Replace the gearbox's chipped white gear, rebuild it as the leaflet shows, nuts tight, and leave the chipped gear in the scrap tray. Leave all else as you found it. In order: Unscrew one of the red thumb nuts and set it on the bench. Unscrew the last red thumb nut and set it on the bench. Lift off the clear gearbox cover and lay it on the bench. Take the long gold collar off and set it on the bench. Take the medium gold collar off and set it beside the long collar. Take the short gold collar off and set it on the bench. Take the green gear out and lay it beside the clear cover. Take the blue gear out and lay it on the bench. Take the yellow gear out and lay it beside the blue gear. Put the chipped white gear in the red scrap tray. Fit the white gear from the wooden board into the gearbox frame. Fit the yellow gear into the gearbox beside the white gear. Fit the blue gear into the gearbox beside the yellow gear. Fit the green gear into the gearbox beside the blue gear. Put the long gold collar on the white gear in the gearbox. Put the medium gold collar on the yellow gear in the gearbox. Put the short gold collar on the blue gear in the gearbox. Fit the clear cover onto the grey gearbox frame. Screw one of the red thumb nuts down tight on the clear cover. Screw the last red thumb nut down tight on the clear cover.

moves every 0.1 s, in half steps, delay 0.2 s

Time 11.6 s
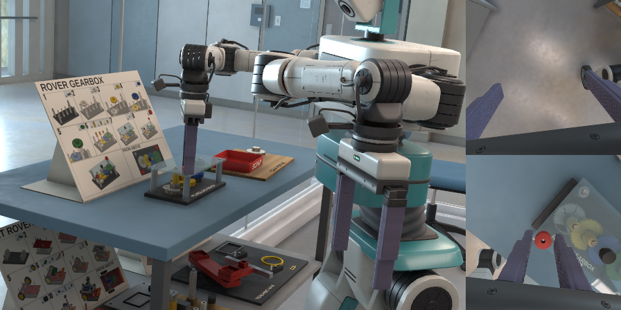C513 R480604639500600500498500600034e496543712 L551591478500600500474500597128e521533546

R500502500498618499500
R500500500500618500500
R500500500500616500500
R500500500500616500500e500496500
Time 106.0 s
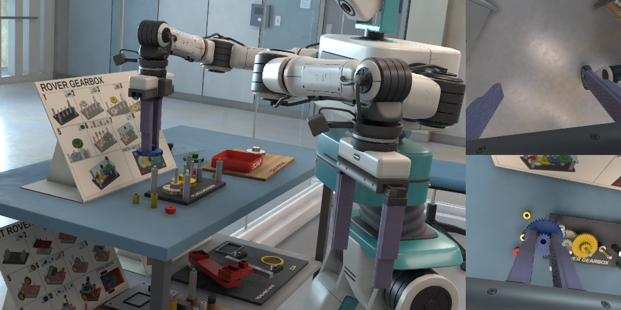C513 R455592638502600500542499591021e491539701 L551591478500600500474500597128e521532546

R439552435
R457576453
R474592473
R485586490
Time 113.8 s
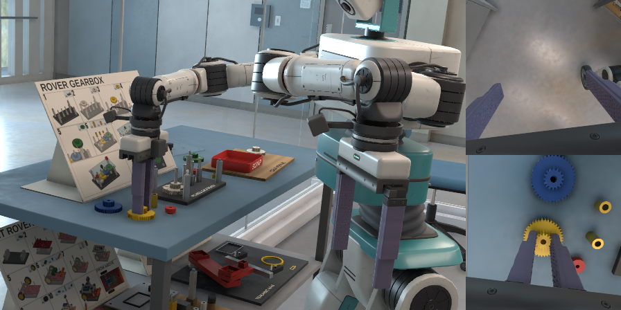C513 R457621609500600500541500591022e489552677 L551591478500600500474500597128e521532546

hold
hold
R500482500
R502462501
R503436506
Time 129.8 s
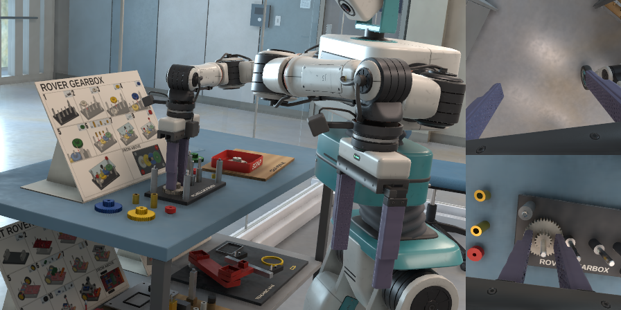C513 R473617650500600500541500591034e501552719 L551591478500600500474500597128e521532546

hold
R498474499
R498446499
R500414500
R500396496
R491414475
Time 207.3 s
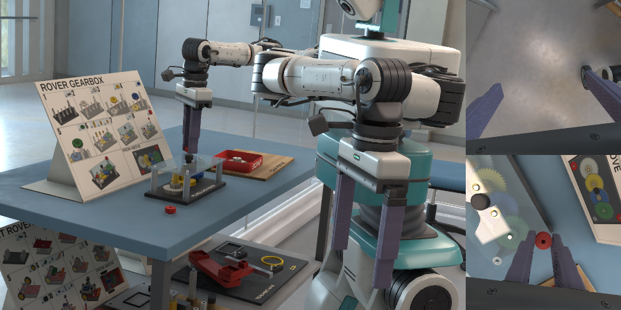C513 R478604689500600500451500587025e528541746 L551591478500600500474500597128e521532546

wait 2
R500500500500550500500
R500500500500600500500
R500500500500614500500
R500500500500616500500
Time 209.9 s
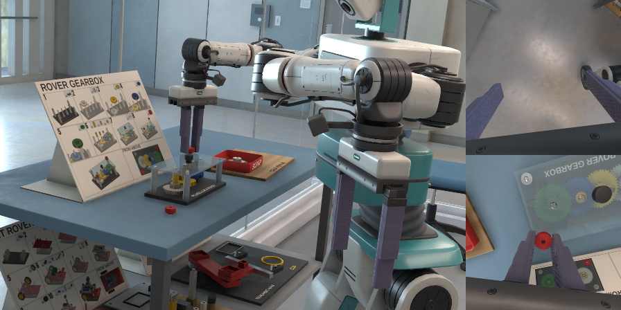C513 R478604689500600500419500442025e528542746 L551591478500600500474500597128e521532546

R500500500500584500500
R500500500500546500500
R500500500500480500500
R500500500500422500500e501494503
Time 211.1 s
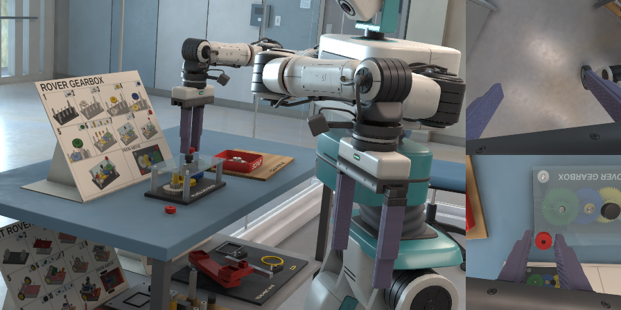C513 R478604689500600500454500411035e528542745 L551591478500600500474500597128e521532546

R500500500500392500500
R500500500500392500500e499492502
R500500500500392500500
R500500500500394500500
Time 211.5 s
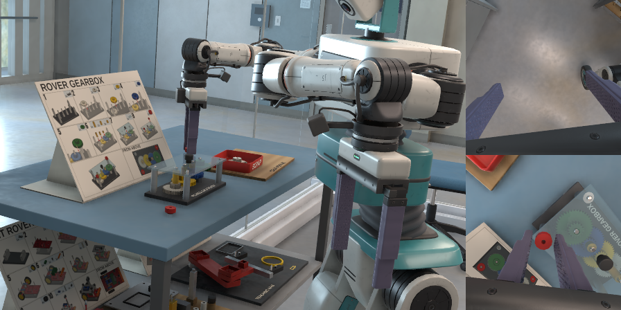C513 R478604689500600500534500406035e528542745 L551591478500600500474500597128e521532546

R500500500500394500500
R500500500500392500500
R500500500500392500500
R500500500500392500500
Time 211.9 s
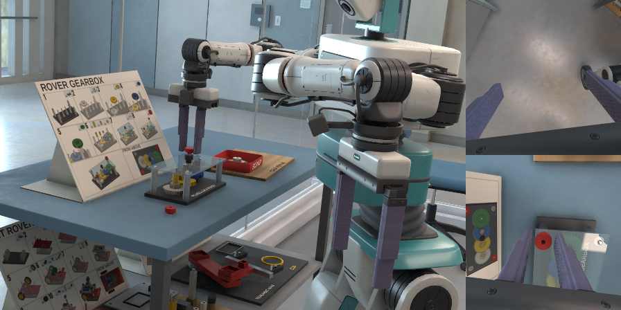C513 R478604689500600500592500461035e528541746 L551591478500600500474500597128e521532546

R500500500500392500500
R500500500500394500500
R500500500500394500500
R500500500500392500500
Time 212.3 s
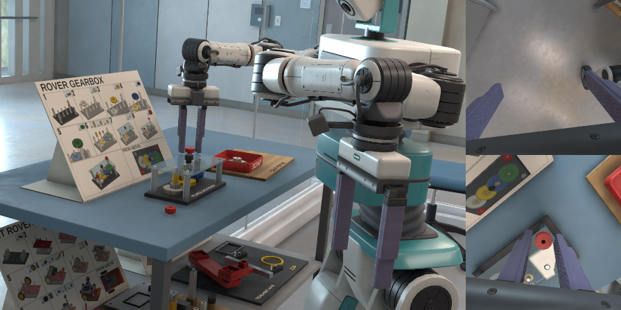C513 R478604689500600500591500542035e528542746 L551591478500600500474500597128e521532546

R500500500500392500500
R500500500502392501500e497492501
R500500500502392501500
R500498500500398500466
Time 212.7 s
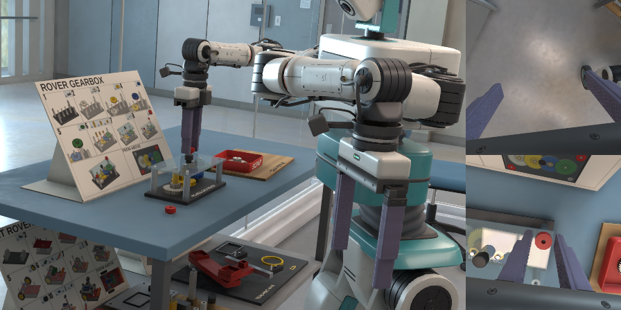C513 R478604689500600499531501595035e528542746 L551591478500600500474500597128e521532546

R502500501501422498500
R500500500500458500500
R498502499500522500500
R500500500500582500500
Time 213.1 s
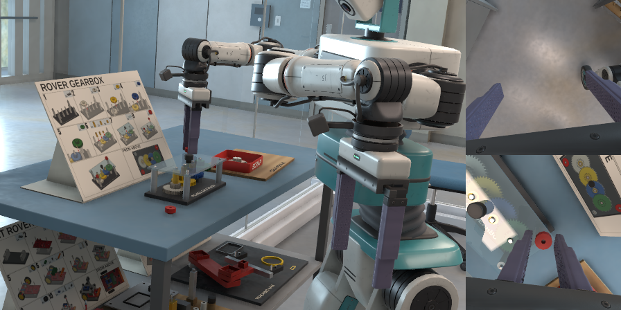C513 R478604689500600500460500592035e528541746 L551591478500600500474500597128e521532546

R500500500500608500500
R500500500500612500500
R500502500500612500500
R500502500500612500500
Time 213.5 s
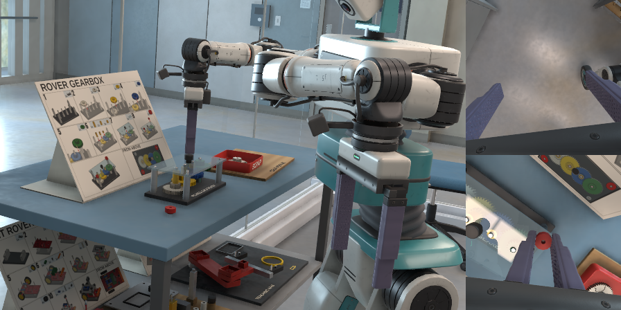C513 R478604689500600500504500600023e528542746 L551591478500600500474500597128e521532546

R500502500500612500500
R500502500500612500500
R500502500500612500500
R500502500500612500500e499494502
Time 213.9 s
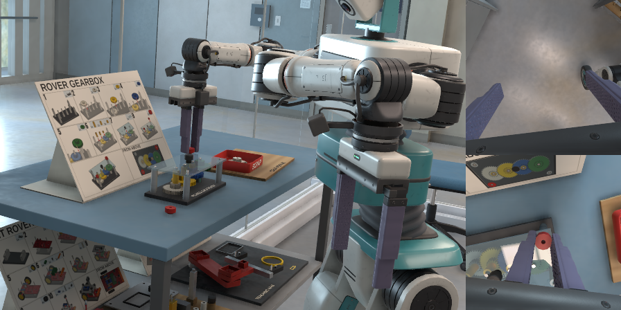C513 R478604689500600500579500562023e528542746 L551591478500600500474500597128e521532546

R500502500500612500500
R500502500500614500500
R500502500500614500500
R500502500500612500500
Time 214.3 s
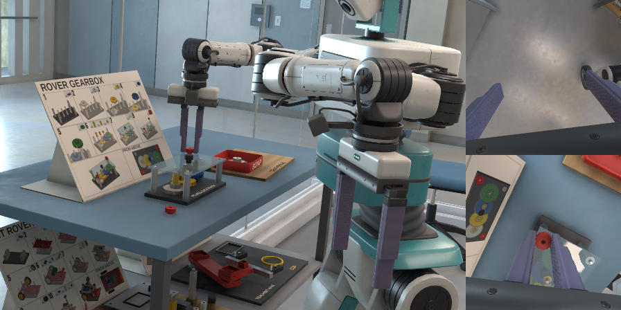C513 R478604689500600500598500481023e528541746 L551591478500600500474500597128e521532546

R500502500498612499500
R500500500500612500500
R500500500500612500500
R500500500500612500500
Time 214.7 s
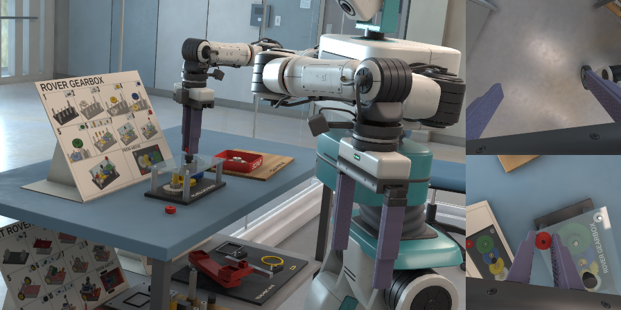C513 R478604689500600500549500413023e528542745 L551591478500600500474500597128e521532546

R500502500500612500500
R500502500500610500500e501494503
R500502500500604500500
R500500500500594500500
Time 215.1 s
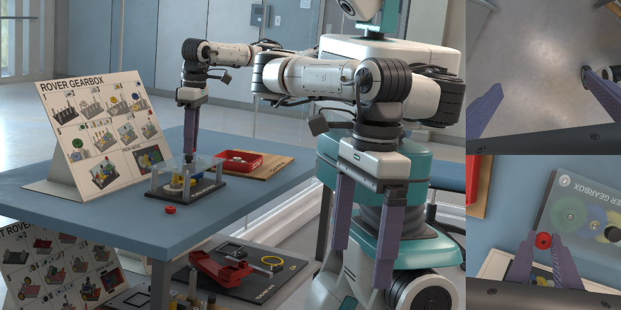C513 R478604689500600500466500406023e528542745 L551591478500600500474500597128e521532546

R500502500500578500500
R500502500500562500500
R499502502500536500500
R499502502500514500500
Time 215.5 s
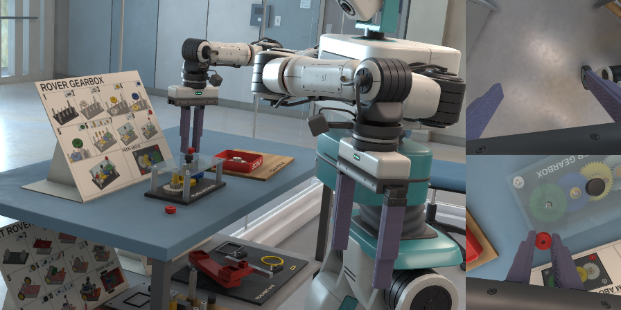C513 R478604689500600500414500449023e528542746 L551591478500600500474500597128e521532546

hold
hold
R499502502500504500511
hold
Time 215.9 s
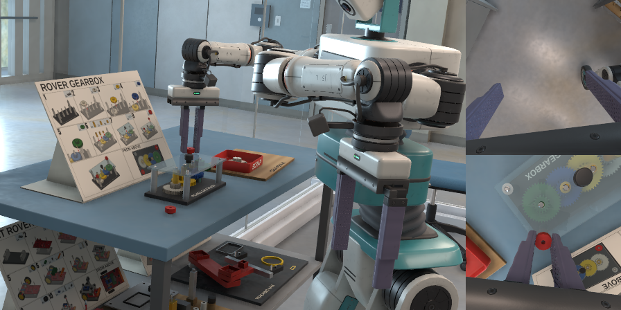C513 R478604689500600500408500461023e528542745 L551591478500600500474500597128e521532546

hold
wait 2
R500500500
hold
hold
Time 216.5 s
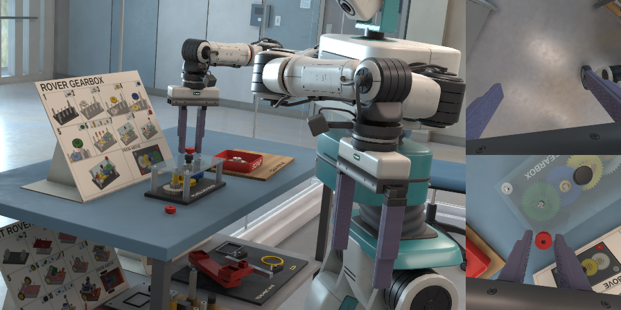C513 R478604689500600500407500463034e528542746 L551591478500600500474500597128e521532546

R500490500
R500480500
R501462498
R501448494500496500500
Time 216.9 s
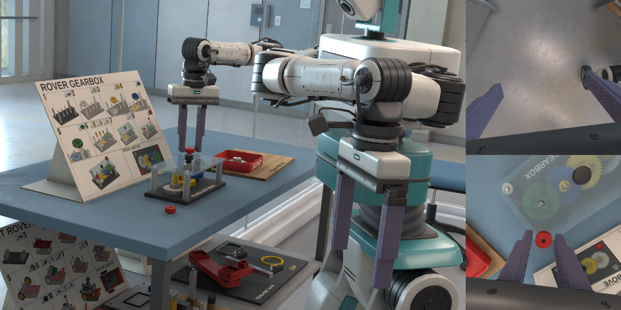C513 R478603689500600500407500463034e528542746 L551591478500600500474500597128e521532546

R496448473500474500500
R495456445501448498500
R493478418501422498500e432500453
R490498398500402500500e425502441
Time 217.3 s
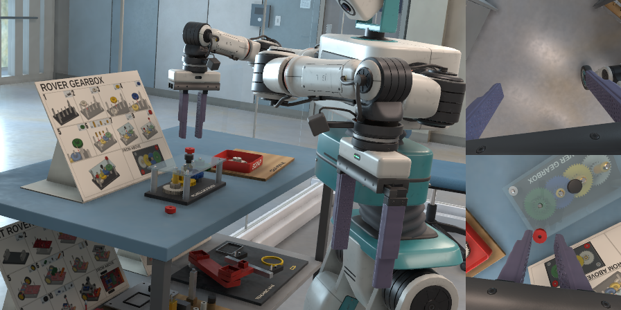C513 R478592685500600500413500450034e525541744 L551591478500600500474500597128e521532546

R489506391500396500500e423504431
R492508390500394500500
R490506389499394502500
R490508389497394501500
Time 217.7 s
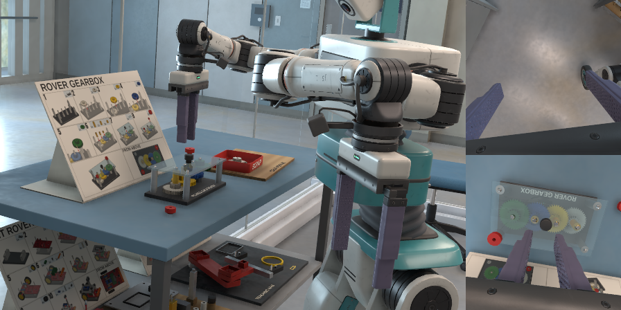C513 R476591663500600501470501405034e509541731 L551591478500600500474500597128e521532546

R492508390498392499500
R491512392499392502500e457486410
R491526396499392502500e467486420
R492544408497392501500
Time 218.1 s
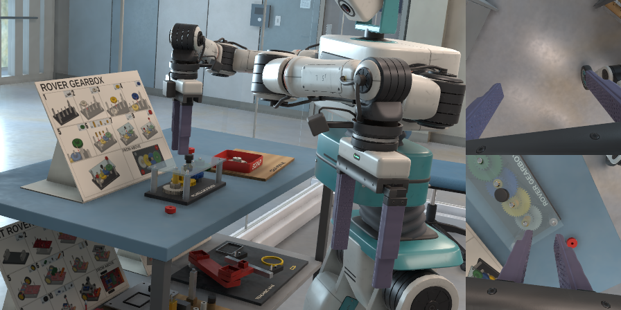C513 R474593638501600501550500413034e495543711 L551591478500600500474500597128e521532546

R492570433497406501500
R494584459497426501500
R499570481497452501500
R498546495497476501500
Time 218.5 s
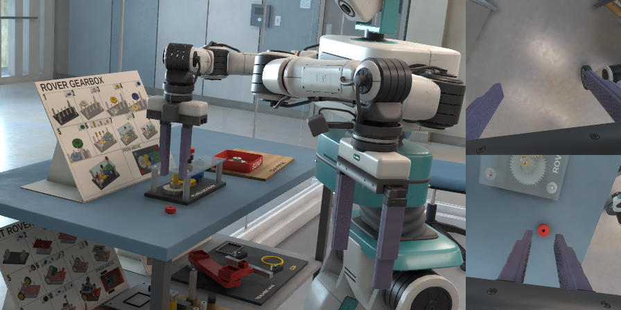C513 R473605620500600501596500471034e489544694 L551591478500600500474500597128e521533546

R499524502499490502500
hold
hold
hold
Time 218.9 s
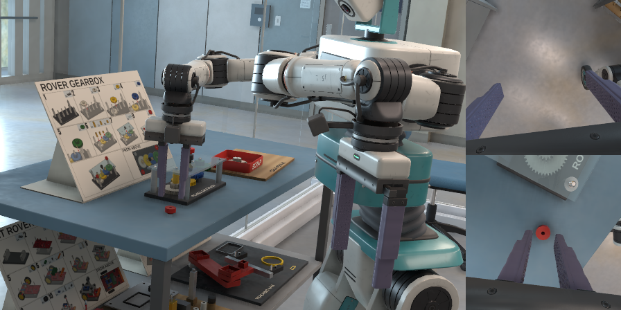C513 R473614619500600500599500489034e490549692 L551591478500600500474500597128e521533546

R500520500
R500540500
R500544500
R498534499
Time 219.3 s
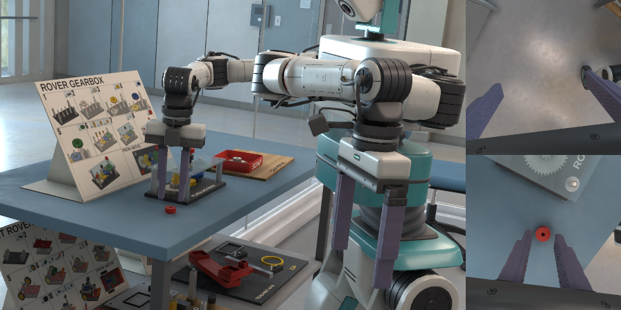C513 R473617619500600500599500488034e490550692 L551591478500600500474500597128e521533546

R500520500
hold
R500500500
R500500500500502500466
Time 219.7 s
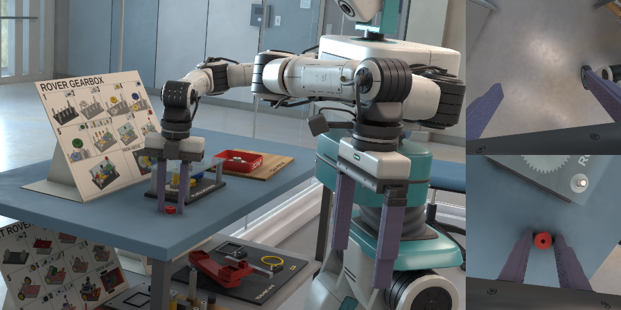C513 R473623619500600500599500488034e490553692 L551591478500600500474500597128e521533546

hold
hold
hold
hold
hold
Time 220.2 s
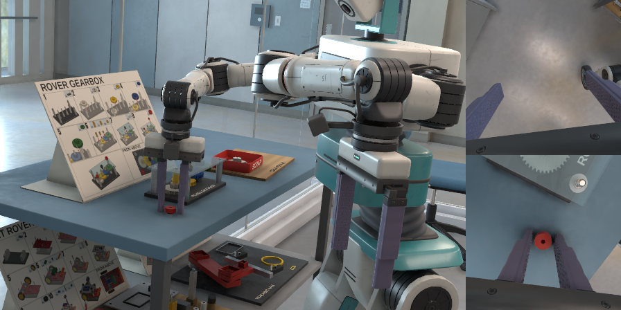C513 R473623619499600500599501487034e490553692 L551591478500600500474500597128e521533546

hold
hold
R500480500
R500456500500496500500
R501428503500488500500
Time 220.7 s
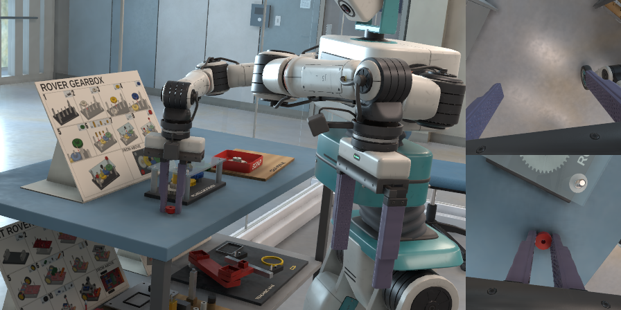C513 R473623619500600500599500488023e490553692 L551591478500600500474500597128e521533546

R503406508501474498500
R505400516501446498500
R509412525501418498500
R512440529501400498500
